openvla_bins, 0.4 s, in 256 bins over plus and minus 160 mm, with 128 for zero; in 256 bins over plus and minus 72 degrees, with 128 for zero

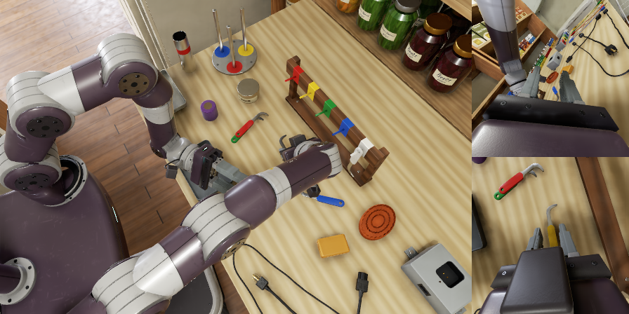R 150 -18 870, -13 -11 98, 92 -38 8, 35. L 8 68 731, 83 46 -32, -19 77 61, 40. Camera 831, -10 -44 -89

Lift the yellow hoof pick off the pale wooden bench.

126 128 149 128 127 127 96 128 128 128 128 128 128 108
